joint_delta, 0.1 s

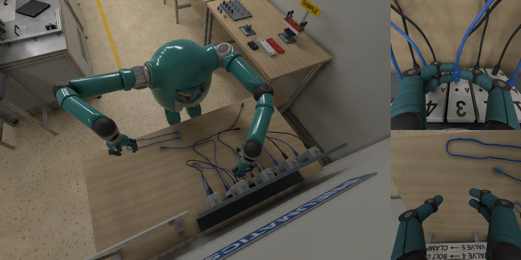R joints -16 104 46 116 108 -95 -58, 345 -421 176, 1 0 -100, 0 100 0, 50, tips 0 -34 146, 12 33 147, -12 33 147. L joints 105 35 -76 60 86 -82 -44, 645 75 86, 18 0 -98, 4 100 0, 6, tips 0 13 129, 12 -9 130, -12 -10 131. Torso joints 445. Base. Camera 750 -252 974, -42 20 -88, 40 92 2

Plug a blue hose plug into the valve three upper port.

R500500500500500500500501t500500500i500500500m500500500 L499490500475497504483494t500489493i500510495m500510494
